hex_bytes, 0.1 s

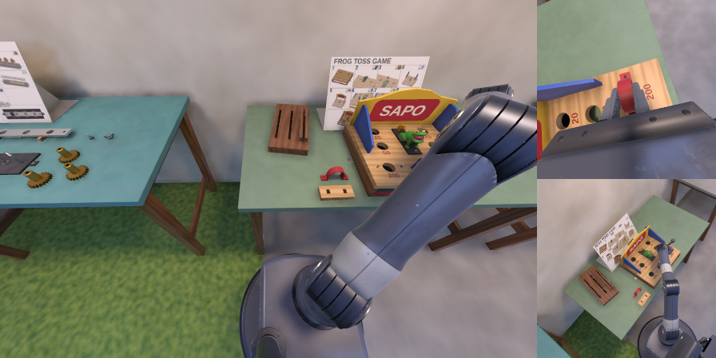R 684 419 429, 62 79 2, 2 1 -100, 23. Base. Head 0 53. Camera 561, 0 80 60, 100 0 0

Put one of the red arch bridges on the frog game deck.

7F58108277F47FE7F7FFF800800800800800
